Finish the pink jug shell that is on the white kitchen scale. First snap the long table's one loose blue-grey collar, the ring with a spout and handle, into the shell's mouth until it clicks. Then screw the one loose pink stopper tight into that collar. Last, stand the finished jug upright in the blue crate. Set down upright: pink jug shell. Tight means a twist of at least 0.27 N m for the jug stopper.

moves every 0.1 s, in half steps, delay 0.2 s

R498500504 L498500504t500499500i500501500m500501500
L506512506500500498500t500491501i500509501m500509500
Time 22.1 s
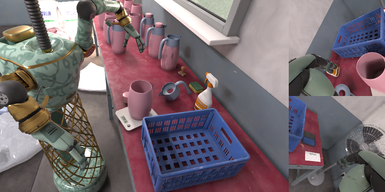C541 R461609311500600500589500455080t513490603i518589604m503590605e387584318 L493608464500600500411500545081t513510603i518411604m503411605e449555431

L517532511502500494500t500488501i500513501m500512500
L531554516503500488500t500486500i500513500m500512500
L545572523505500484500t500497500i500501500m500501500
L552584527507500480500t500493500i500504500m500503500
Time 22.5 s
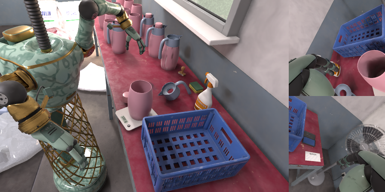C541 R460609311500600500589500455080t513490603i518589604m503590605e387584318 L499617466506600502411505545060t513497604i518425605m503423605e453556434

L554588527507500480500t500497500m500504500
L554588525507500480500
R498498502 L554590525507500480500t500498500i500501500m500501500
L554590527507500478500t500490500i500505500m500502500
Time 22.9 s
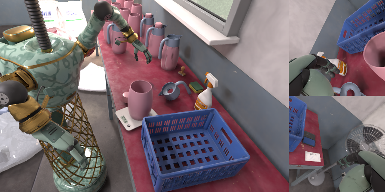C541 R461609311500600500589500455080t513490603i518589604m503590605e387584318 L510633471519598506412514546054t513494604i518428605m503426605e466560444

R498500502 L554588527507500478500t500499500i500501500m500501500e575574544
L554588525507500478500t500502500m500502500
L554590525507502478500
L554590525507500478500i500499500
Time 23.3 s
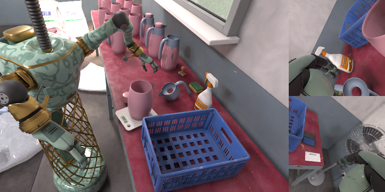C541 R461609311500600500589500455080t513490603i518589604m503590605e387584318 L524656477535593511416526547050t513491605i518429605m504427605e482575455

L553588523507500480500
L553586523507502480500
L551584523507502480500
L543568519507500482500
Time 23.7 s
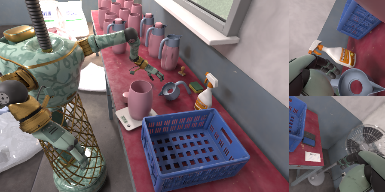C541 R461609311500600500589500455080t513490603i518589604m503590605e387584318 L535673482547587515420535549052t513493605i518429605m504428605e490596464

L531548512503500486500
L516528505502500492500
hold
L500500498
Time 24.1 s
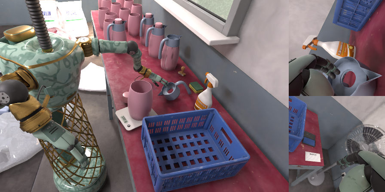C541 R461609311500600500589500455080t513490603i518589604m503590605e387584318 L542685485555581518424541550052t513493604i518429605m504428605e489611468

hold
hold
hold
hold
R494500500 L496498498
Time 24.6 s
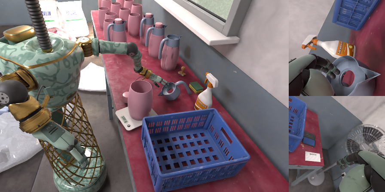C541 R461609311500600500589500455080t513490603i518589604m503590605e387584318 L542684485555581518424541550052t513493605i518429605m504428605e489611468

hold
L496498500
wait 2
L508512502
L518528503
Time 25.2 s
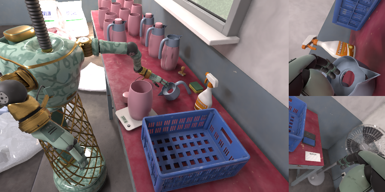C541 R460609311500600500589500455080t513490603i518589604m503590605e387584318 L542684485556581518424541550052t513493605i518429605m504428605e489611468

L524536505
L524536507500500498500
L520530507
L514524505
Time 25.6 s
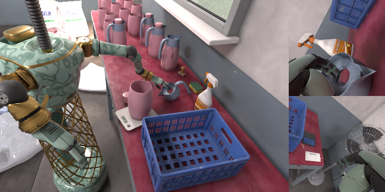C541 R461609311500600500589500455080t513490603i518589604m503590605e387584318 L547691486556581517424541550052t513493605i518429605m504428605e487621469

L506512504
L500502500
hold
hold
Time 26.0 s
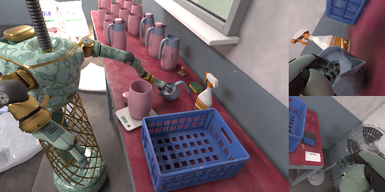C541 R461609311500600500589500455080t513490603i518589604m503590605e387584318 L550695487556581517424542550052t513493605i518429605m504428605e485626470

Lt500496500i500504500m500504500
Lt500495500i500505500m500505500
Lt500495500i500505500m500505500
Lt500496500i500505500m500505500
Lt500496500i500505500m500505500
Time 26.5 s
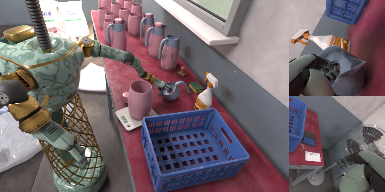C541 R461609311500600500589500455080t513490603i518589604m503590605e387584318 L550695487556581517424542550043t513489605i518433605m504432605e485626470

Lt500496500i500505500m500505500
Lt500496500i500505500m500505500
Lt500496500i500505500m500505500
Lt500496500i500505500m500505500
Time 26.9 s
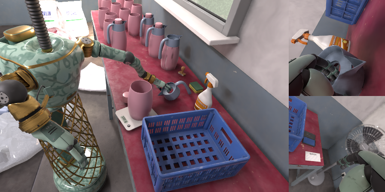C541 R461609311500600500589500455080t513490603i518589604m503590605e387584318 L550695487556581517424542550033t513484605i518439605m504438605e485626470

Lt500497499i500502499m500501499
Lt500490498i500505499m500502499
Lt501483496i500509497m500504498
Lt501482496i500511497m500506498
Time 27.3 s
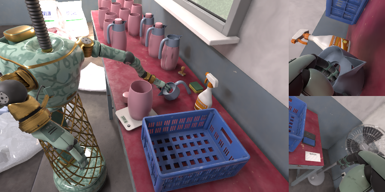C541 R461609311500600500589500455080t513490603i518589604m503590605e387584318 L550695487556581517424542550030t513483604i518441605m504440605e485626470

Lt501482496i500512497m500507498
hold
hold
Li499511497
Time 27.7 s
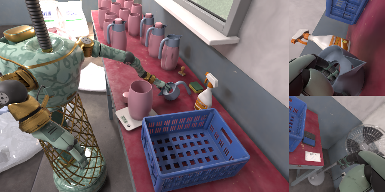C541 R461609311500600500589500455080t513490603i518589604m503590605e387584318 L550695487556581517424542550028t513482604i518442605m504441605e485626470

hold
R498490500e506488500 L498488500e500492498
R496474500e506472500 L498472500e500476498
R496460500e506460500 L496456498e502460496
R496454500e506454500 L496450498e502454496
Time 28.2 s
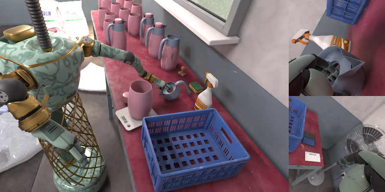C541 R461606311500600500589500455080t513490603i518589604m503590605e387582318 L550692487556581517424541550028t513482604i517442605m504440605e485624470

R496458500e506454500 L496454498e500458498
R496468500e504462500 L496466500e496470500
R496484500e504478500 L496482500e496488500
hold
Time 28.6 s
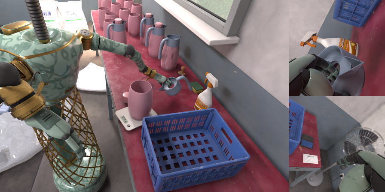C541 R461597311500600500589500455080t513490603i518589604m503590605e387573318 L550683487556581517424542550028t513482604i517442605m504441605e485614470

hold
hold
hold
L490476493502506502500
L481454487502514506500
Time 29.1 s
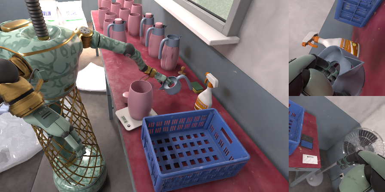C541 R461597311500600500589500455080t513490603i518589604m503590605e387572318 L550683487556581517424541550028t513482604i517442605m504441605e485614470

R496500498 L473434480504520508500
L464418474505526510500
L460406470505530514500
L460404470507530514500
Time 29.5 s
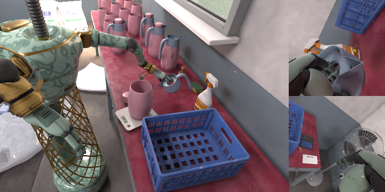C541 R461597311500600500589500455080t513490603i518589604m503590605e387572318 L546672484554583513429536560028t513482604i517442605m504441605e490597467

L460404472507530512500
L460406472505530514500
L460414470505532514500
L462424466507532514500
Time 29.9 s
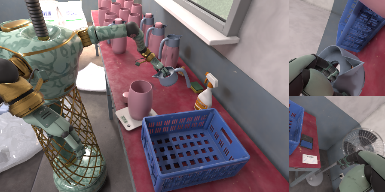C541 R461597311500600500589500455080t513490603i518589604m503590605e387572318 L537652477547588506441527576028t513482604i517442605m504441605e489577461

L462440466507532516500
L464456466507534516500
L466472466507534516500
L466484464507534516500
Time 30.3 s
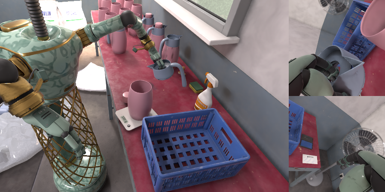C541 R460597311500600500589500455080t513490603i518589604m503590605e387572318 L528636469536593500461516591028t512482604i517442605m504440605e485567454

L466496464505534514500
L466502464505532514500t503482495
L466502464505532514500
L466502464507532516500
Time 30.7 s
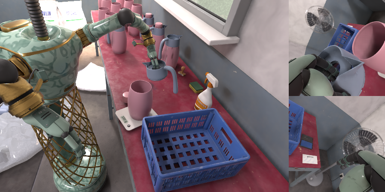C541 R461597311500600500589500455080t513490603i518589604m503590605e387572318 L522634462527596497480509598028t512482604i517442605m504440605e484566448

L466502464507532516500
L466502464505532514500
L468504464505530514500
L470504468505528514500
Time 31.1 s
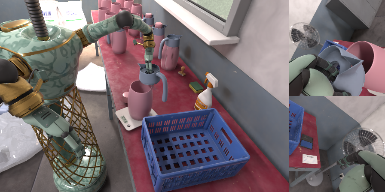C541 R461597311500600500589500455080t513490603i518589604m503590605e387572318 L514635454514599497504503600028t514482604i517442605m504441605e483567441

L477502475503522510500t501483496
L483500485502516506500
L492500494500508504500
L496500500
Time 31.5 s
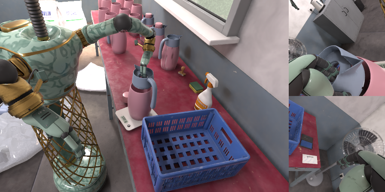C541 R460597311500600500589500455080t513490603i518589604m503590605e387572318 L509636447505600499522500597028t514482604i517442605m504441605e482567436

hold
hold
hold
hold
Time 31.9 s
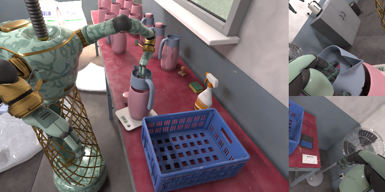C541 R460597311500600500589500455080t513490603i518589604m503590605e387572318 L508636447504600498524501597028t514482604i517442605m504441605e482568436

L498500502
Lt500482496
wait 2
L498510504
L498520506502500498500
